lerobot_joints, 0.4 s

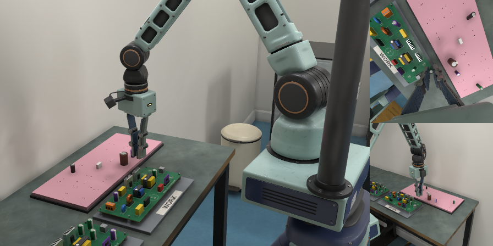R joints 9 30 20 114 -17 38 -61, 471 58 75, 2 -1 -100, 99 -11 2, 12. Torso joints 354. Base. Camera -236 931 630, 49 -78 -39, -85 -53 0
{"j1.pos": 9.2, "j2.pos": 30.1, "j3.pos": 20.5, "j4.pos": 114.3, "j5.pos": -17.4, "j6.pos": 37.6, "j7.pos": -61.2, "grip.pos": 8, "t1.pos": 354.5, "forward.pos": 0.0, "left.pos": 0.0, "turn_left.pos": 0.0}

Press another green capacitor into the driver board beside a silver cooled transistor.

{"j1.pos": 9.4, "j2.pos": 30.8, "j3.pos": 22.9, "j4.pos": 118.8, "j5.pos": -21.6, "j6.pos": 34.2, "j7.pos": -69.8, "grip.pos": 0, "t1.pos": 354.5, "forward.pos": 0.0, "left.pos": 0.0, "turn_left.pos": 0.0}
